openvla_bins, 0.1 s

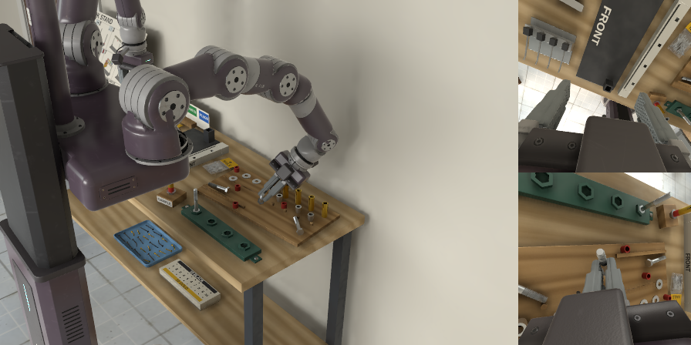R 18 58 1698, -64 67 38, -67 -73 15, 9. L -353 -238 1882, 0 86 51, 83 28 -48, 94. Base. Camera 1749, 0 -86 -52

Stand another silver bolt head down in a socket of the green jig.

121 129 126 118 133 133 0 128 128 128 128 128 128 255 128 128 128
